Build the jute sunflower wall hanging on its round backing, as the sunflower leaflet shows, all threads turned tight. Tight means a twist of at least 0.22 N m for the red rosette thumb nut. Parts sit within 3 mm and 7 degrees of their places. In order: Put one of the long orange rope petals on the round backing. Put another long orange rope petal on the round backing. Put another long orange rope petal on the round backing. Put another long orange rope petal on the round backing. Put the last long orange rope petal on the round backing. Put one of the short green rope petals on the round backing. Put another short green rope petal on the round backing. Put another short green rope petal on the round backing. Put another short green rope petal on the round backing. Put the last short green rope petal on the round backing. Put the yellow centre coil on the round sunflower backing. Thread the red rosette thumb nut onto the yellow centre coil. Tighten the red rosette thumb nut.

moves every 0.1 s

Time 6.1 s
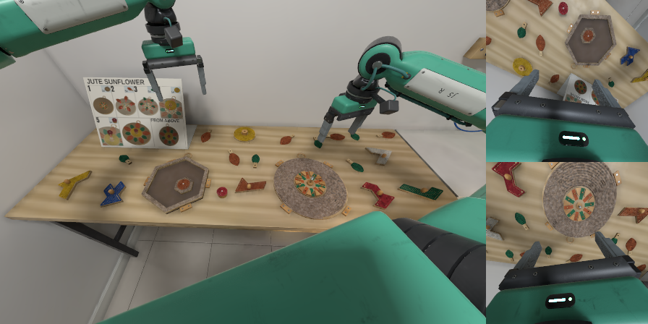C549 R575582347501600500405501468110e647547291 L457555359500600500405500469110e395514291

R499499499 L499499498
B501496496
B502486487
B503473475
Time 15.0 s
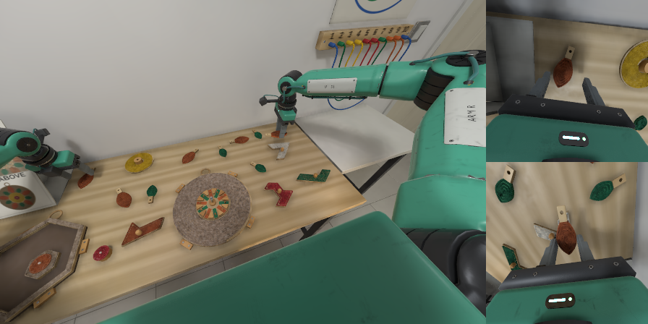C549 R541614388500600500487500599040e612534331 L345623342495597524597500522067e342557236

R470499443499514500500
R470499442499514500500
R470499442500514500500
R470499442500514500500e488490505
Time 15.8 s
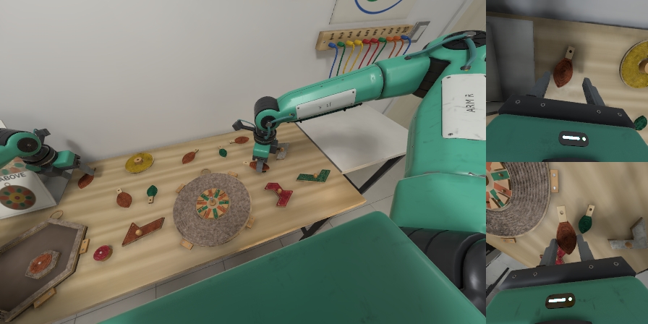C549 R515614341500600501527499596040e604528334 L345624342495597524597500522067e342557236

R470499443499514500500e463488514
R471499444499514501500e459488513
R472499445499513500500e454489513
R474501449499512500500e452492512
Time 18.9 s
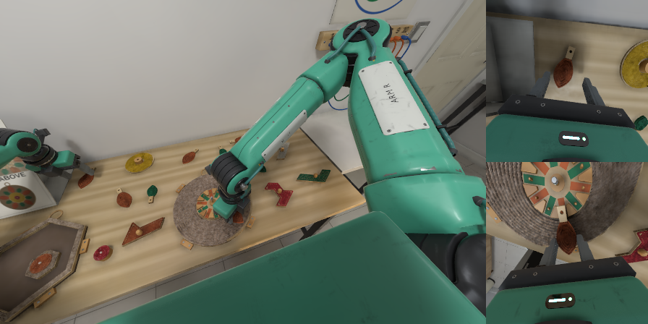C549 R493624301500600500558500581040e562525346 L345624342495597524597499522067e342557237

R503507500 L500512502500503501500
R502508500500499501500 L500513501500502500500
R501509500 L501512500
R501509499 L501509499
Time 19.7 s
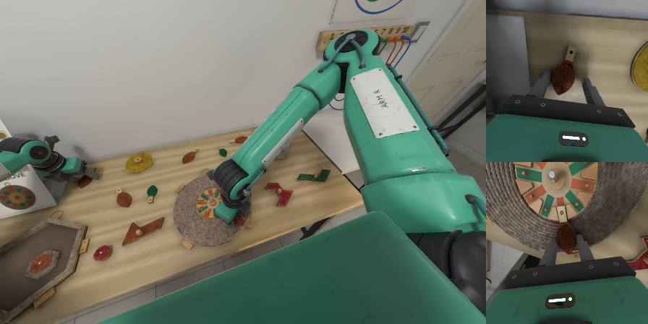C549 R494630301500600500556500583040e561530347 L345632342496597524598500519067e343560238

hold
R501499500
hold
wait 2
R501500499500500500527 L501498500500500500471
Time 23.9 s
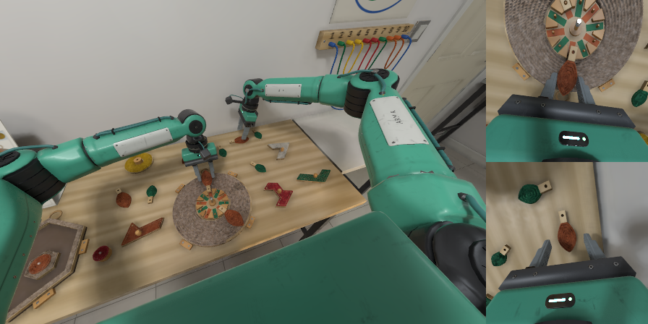C549 R499623402476597494474500597067e582548346 L465624337507597477405500469040e386566295

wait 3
L499499498
R498498498 L498499498
hold
hold
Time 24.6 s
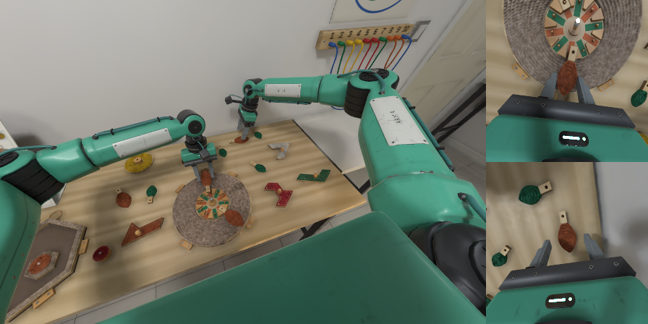C549 R498623401476597494474500597067e582547346 L465624337507597477405500469040e386566295

hold
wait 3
R500504498500499500500 L500501498500498500500
R501509498500498500500 L501504499500496500500
R501514498 L500506499
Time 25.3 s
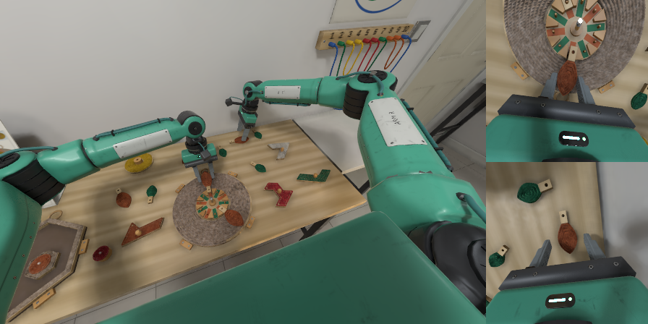C549 R499626401476597493472500596067e582549347 L465625337508597477406500465040e386567295

R501515499500499500500 L500507499
R500513498 L500507499501499499500
R500509498 L500507499
R500506498 L500505499500500500500
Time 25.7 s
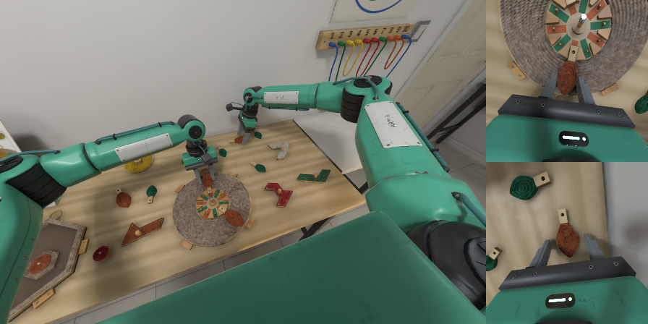C549 R499631401476597493472500596067e581552347 L465628337509597478407501465040e386569294

R500503499 L500503499
L500503499
hold
hold
L500499499
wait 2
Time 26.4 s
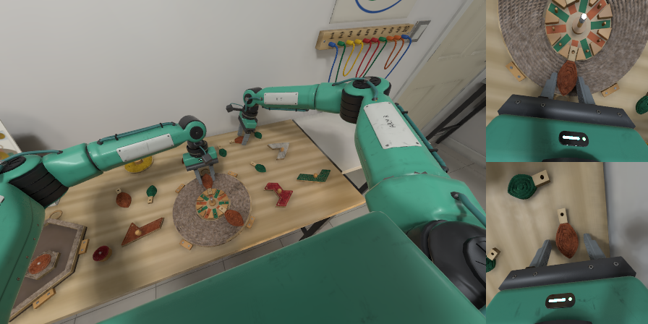C549 R499632401476597493472500596067e581552347 L465629337508597477406500465040e386569294

hold
R500499499500500500471 L499499499500500500527
hold
hold
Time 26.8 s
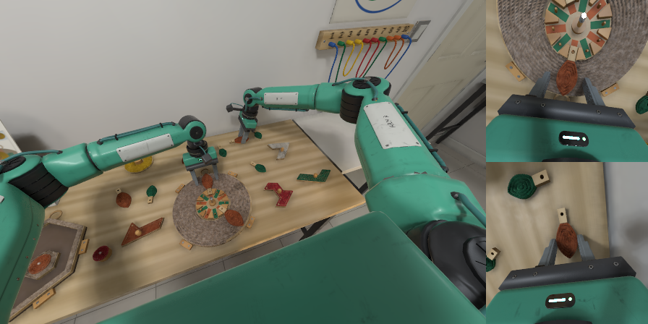C549 R499632401476597493472500596041e581552347 L465629337508597477406500465067e386569294

L500499499
R499496499 L500497499
R499489499 L500491499
R499479496 L498484498501502500500
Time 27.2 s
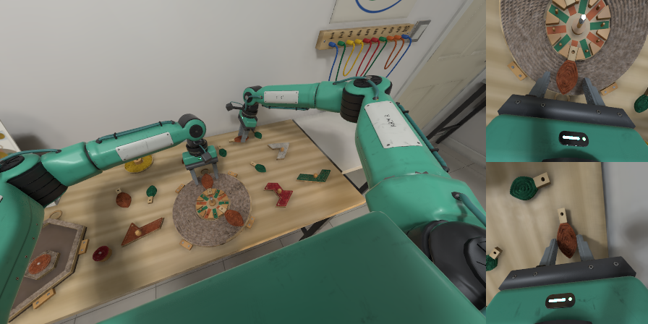C549 R499631401476597493472500596039e581552347 L465628337508597477406500465067e386569294

R499471490501499500500 L493477497501507500500
R499468480501497500500 L485474495500516500500
R497469469500495500500 L475475492500526500500
R496476459500494500500 L465480490500536500500
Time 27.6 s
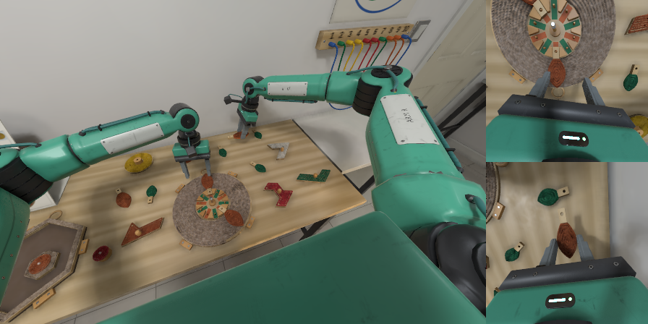C549 R498617392477597492467499594040e586545345 L457617335502597476400500493067e383564293

R495484449500493499500e513487494 L457487488500545500500e482487487
R495491442500492499500e513489494 L452494487500550500500e478488484
R494496437499491500500e511492495 L449497486500554500500e474490479
R494499435499491500500 L447499485500557500500e471491474
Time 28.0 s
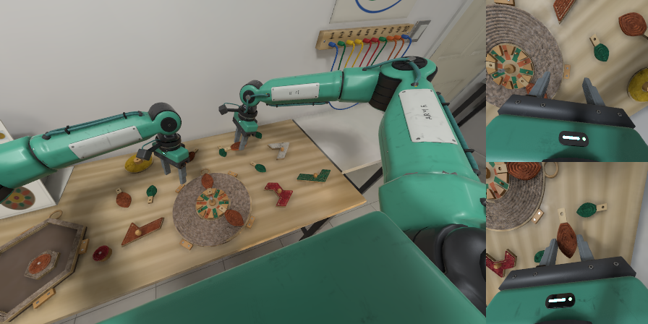C549 R496614371478597491458499591040e593540342 L440615331488597480415500553067e373559286

R494499434499491500500 L446499486500558500500
R494500436500491500500 L447499486500556501500
R494501441500492500500 L450499487500554501500
R495504449499493500500e494497502 L453499487500551501500e468493456
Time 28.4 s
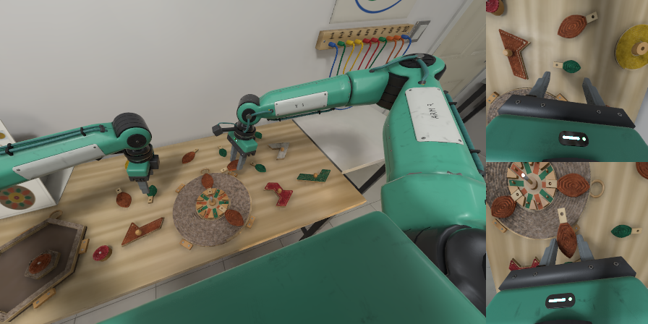C549 R493615343480597488446499584040e595538341 L416615325476597498490500599067e358556271

R497509458499494500500 L456500488500548500500e470494453
R498513467499495500500 L460500489500544500500e473496452
R498517476500497500500 L464501490500539500500e478498455
R499516484500498500500 L470503492500533501500
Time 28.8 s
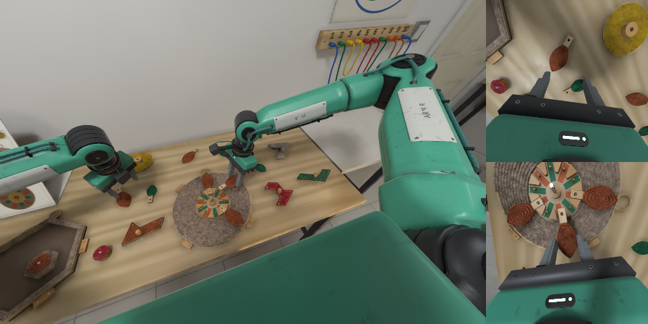C549 R492621331481597486441499581040e592539343 L400615321479597512549500587067e347554251

R500513491 L476507493500527501500
R501510496 L482512494500521500500
R501505498 L487514496500515500500
L491514497500510500500
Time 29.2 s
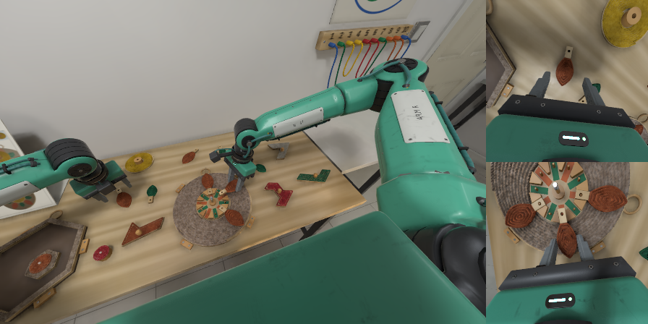C549 R492625329481597486440500580040e591541343 L392621320483597517571500570067e343555240

L495511498500505500500
R500500500 L498507499501502500500
L500504499
L501502499500500500500
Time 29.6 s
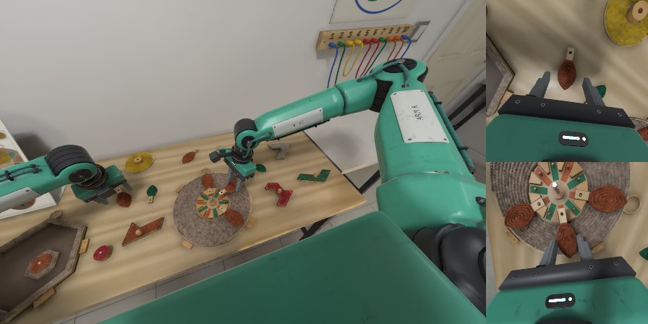C549 R492625329481597486440500580040e591541343 L391624319484597518573500568067e342557238

R501499499
hold
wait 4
R502500500 L502499500
hold
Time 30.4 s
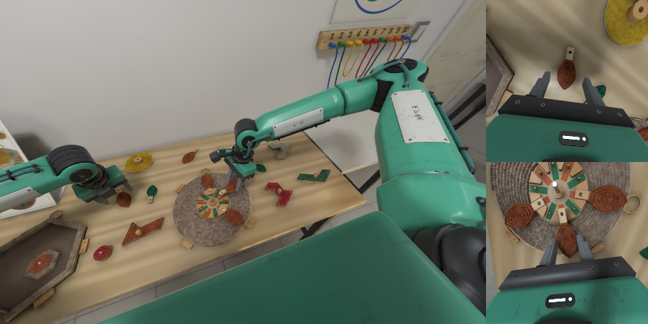C549 R492625330481597486440500580040e591541343 L392624319484597518573500568067e342557238

hold
hold
R501501499
R502503499
R502506499
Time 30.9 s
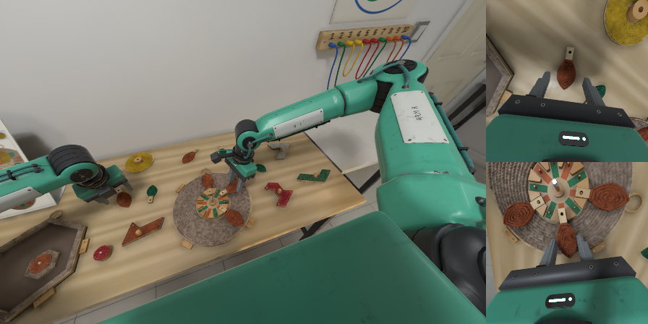C549 R493626330481597486440500580040e591542343 L392624319484597518573500568067e342557238

R502507499
R501507499
R500507500
R500506500
